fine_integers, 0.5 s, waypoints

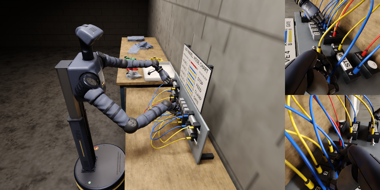R 683 -73 154, 70 -6 -71, -1 99 -10, 0, tips 18 37 106, 18 57 108, 6 44 74, -10 40 66, -21 39 59. L 680 278 242, 69 10 -72, -3 99 11, 0, tips 18 -37 107, 18 -58 108, 7 -43 74, -10 -41 66, -22 -39 59. Base. Camera 320 -1067 989, 7 84 -54, 100 -7 1
68313,-7342,15417,-628,23659,-1144,0,1776,3695,10631,1833,5746,10824,630,4367,7408,-1004,4000,6609,-2107,3867,5947,68047,27787,24203,90,23736,1423,0,1772,-3693,10658,1840,-5816,10795,666,-4332,7375,-962,-4059,6597,-2153,-3884,5932,0,0,0

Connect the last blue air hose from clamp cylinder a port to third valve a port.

69619,-7466,15493,-629,23650,-1141,4,2132,5749,9137,2361,3549,9244,632,4334,7114,-1005,3998,6315,-2047,3897,5634,69617,27999,24211,87,23733,1417,0,2006,-5160,9723,2154,-4338,9870,671,-4343,6916,-959,-4068,6134,-2038,-3906,5610,-33,0,7
